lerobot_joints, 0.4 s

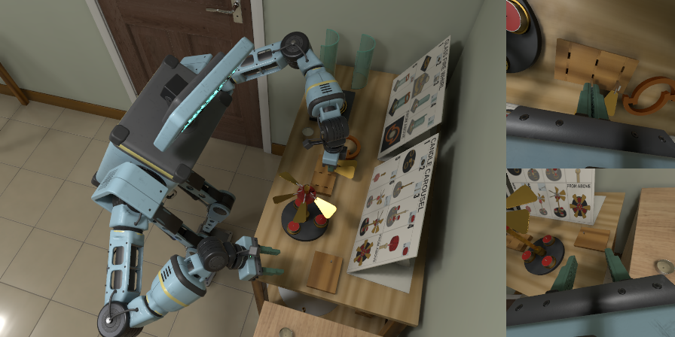R joints 77 68 -32 133 -117 63 28, 524 -249 154, 70 39 -60, 50 -87 0, 49. L joints 144 30 -117 91 -72 74 59, 568 171 74, 3 0 -100, -8 100 0, 2. Torso joints 321. Base. Camera 706 -661 1311, -26 49 -83, 92 37 -7
{"right_j1.pos": 76.8, "right_j2.pos": 67.9, "right_j3.pos": -32.4, "right_j4.pos": 132.9, "right_j5.pos": -116.6, "right_j6.pos": 62.6, "right_j7.pos": 28.1, "right_grip.pos": 45, "left_j1.pos": 144.5, "left_j2.pos": 29.9, "left_j3.pos": -117.0, "left_j4.pos": 90.9, "left_j5.pos": -72.2, "left_j6.pos": 74.1, "left_j7.pos": 59.1, "left_grip.pos": 2, "t1.pos": 321.4, "forward.pos": 0.0, "left.pos": 0.0, "turn_left.pos": 0.0}

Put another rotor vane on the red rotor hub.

{"right_j1.pos": 76.8, "right_j2.pos": 68.0, "right_j3.pos": -32.4, "right_j4.pos": 132.9, "right_j5.pos": -116.5, "right_j6.pos": 62.6, "right_j7.pos": 28.0, "right_grip.pos": 45, "left_j1.pos": 151.9, "left_j2.pos": 23.3, "left_j3.pos": -112.6, "left_j4.pos": 86.8, "left_j5.pos": -63.5, "left_j6.pos": 82.5, "left_j7.pos": 74.9, "left_grip.pos": 0, "t1.pos": 321.1, "forward.pos": 0.0, "left.pos": 0.0, "turn_left.pos": 0.0}
